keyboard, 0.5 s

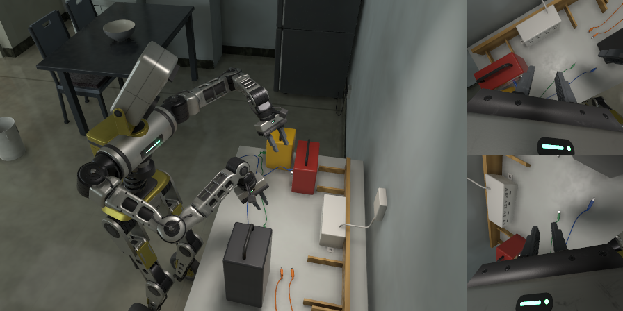R 70 1061 932, 40 92 4, -84 38 -38, 24. L 150 938 1114, 39 87 -29, -78 15 -60, 41. Base. Camera 1274, -2 66 75, 100 3 0

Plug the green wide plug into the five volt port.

R> f102 w20 i8 e11 j5 L> d5 r17 s70 k8 q11 j1
